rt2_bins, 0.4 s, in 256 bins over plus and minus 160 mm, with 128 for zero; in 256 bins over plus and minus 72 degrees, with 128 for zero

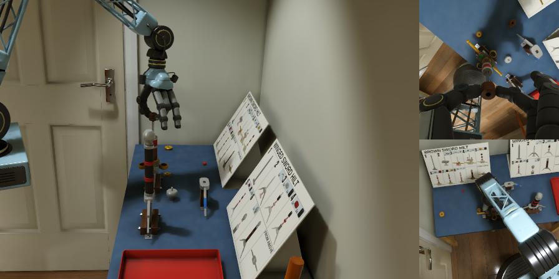R 600 28 273, -11 -10 -99, 34 -94 6, 24, tips 0 -26 158, 30 95 176, 0 21 160, -30 95 176. Camera 113 -1361 791, 42 82 -37, 90 -44 4

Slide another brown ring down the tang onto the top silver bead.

0 128 128 99 128 128 128 240 128 128 128 128 128 128 128 128 128 128 128 128
